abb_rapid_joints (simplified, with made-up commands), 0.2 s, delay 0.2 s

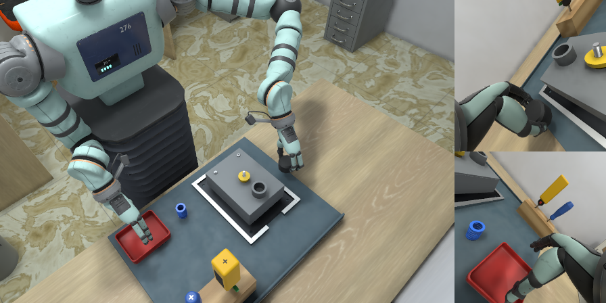R joints 8 -10 5 133 33 -118 32, 407 -214 103, 0 0 -100, 100 0 0, 81, tips 13 -10 103, 18 89 104, 3 90 105. L joints 62 63 -71 106 59 -63 78, 531 205 98, 0 0 -100, -98 19 0, 38, tips 14 -13 105, 17 -65 105, 3 -63 105. Torso joints 251. Base. Camera 864 -262 877, -49 37 -79, 66 75 -5
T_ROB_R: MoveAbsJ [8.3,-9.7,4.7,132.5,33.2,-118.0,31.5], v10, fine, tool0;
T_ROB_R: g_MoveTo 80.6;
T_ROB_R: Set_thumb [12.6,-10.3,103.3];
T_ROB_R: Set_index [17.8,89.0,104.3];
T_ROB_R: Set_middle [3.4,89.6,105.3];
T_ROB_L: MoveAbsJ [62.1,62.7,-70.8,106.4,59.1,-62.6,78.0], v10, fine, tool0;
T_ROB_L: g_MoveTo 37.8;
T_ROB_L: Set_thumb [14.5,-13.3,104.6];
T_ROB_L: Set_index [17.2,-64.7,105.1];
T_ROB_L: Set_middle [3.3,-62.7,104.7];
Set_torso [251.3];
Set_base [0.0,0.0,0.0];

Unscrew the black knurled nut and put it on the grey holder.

T_ROB_R: MoveAbsJ [8.3,-9.8,4.7,132.6,33.2,-118.1,31.5], v10, fine, tool0;
T_ROB_L: MoveAbsJ [57.8,58.6,-72.6,101.3,50.9,-57.9,78.5], v150, fine, tool0;
T_ROB_L: g_MoveTo 23.1;
T_ROB_L: Set_thumb [14.1,-21.5,103.9];
T_ROB_L: Set_index [17.4,-58.4,104.7];
T_ROB_L: Set_middle [3.6,-60.6,104.7];
Set_base [0.2,-0.1,0.0];
